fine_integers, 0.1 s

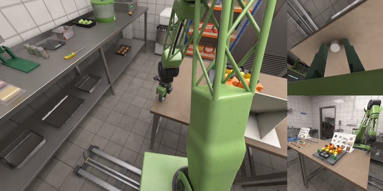R 515 148 6, -1 0 -100, 86 -50 -1, 39. Base. Camera 16 205 622, 64 9 -77, 13 -99 0
51541,14781,597,-27189,-15616,67,3882,0,0,0

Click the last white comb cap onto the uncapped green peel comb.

51518,14783,631,-27188,-15614,66,0,-4,-8,0
